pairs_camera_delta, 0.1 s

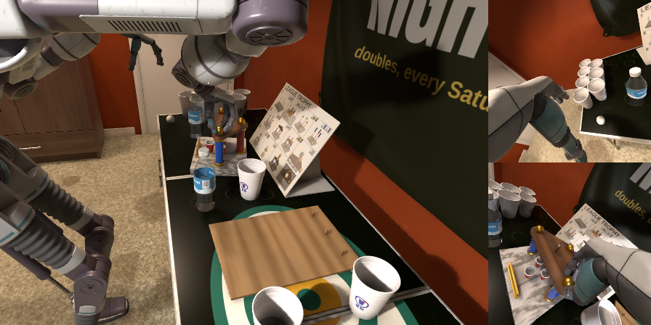R -85 -122 1050, -5 85 53, 78 -29 55, 18, tips 18 37 153, 33 77 153, 9 75 152. L -432 -434 1331, -3 84 54, -69 37 -62, 119, tips 21 14 152, 30 -130 154, 6 -130 154. Base. Camera 624, 5 -85 -52

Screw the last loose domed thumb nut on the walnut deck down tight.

R: position x=+1 y=-3 z=+3 rotation rx=-1.6 ry=+24.2 rz=+14.0 grip=-15 thumb thumb_x=+5 thumb_y=+16 thumb_z=-4 index index_x=-1 index_y=-4 index_z=-1 middle middle_x=+0 middle_y=-3 middle_z=-1 | L: position x=+0 y=+1 z=+2 rotation rx=-0.1 ry=+0.0 rz=+0.0 | base forward=+0 left=+0 turn_left=+0.0
